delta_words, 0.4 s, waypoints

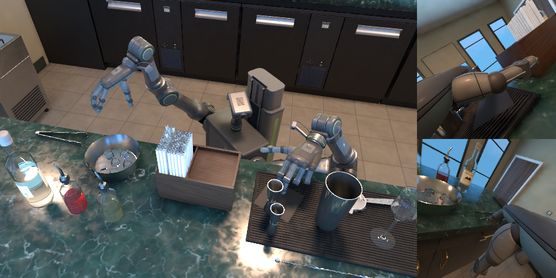R -368 784 986, -14 97 -21, -81 -24 -53, 114, tips 18 -13 147, 25 124 148, 5 125 149, -15 125 145, -33 123 122. L 243 816 624, -36 82 -45, 51 57 64, 37, tips 135 -34 76, 25 -89 150, 4 -89 149, -12 -48 80, -25 -46 72. Camera 1958, 0 70 72, 100 0 0

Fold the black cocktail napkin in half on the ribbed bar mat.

R right 1 down 4 away 1 tipaway 0 L right 1 down 4 away 1t499500500i500500500m500500500r500500501l500500500
